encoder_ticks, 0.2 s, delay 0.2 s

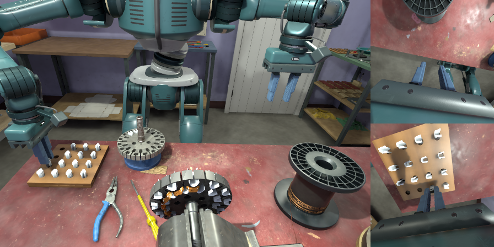R joints 66 58 -87 105 -107 76 -41, 423 -274 47, 0 0 -100, 100 0 0, 11. L joints 75 83 -73 128 -90 94 -136, 332 340 206, -1 1 -100, 0 -100 -1, 33. Torso joints 391. Base. Camera 844 77 432, -85 3 -53, 0 100 4
2794,2703,1059,3238,828,2917,1577,11,2905,2992,1220,3502,1027,3117,506,33,391,0,0,2048

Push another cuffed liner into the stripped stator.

2799,2667,1113,3337,846,2987,2044,7,2905,2993,1220,3502,1027,3117,506,33,391,0,0,2048
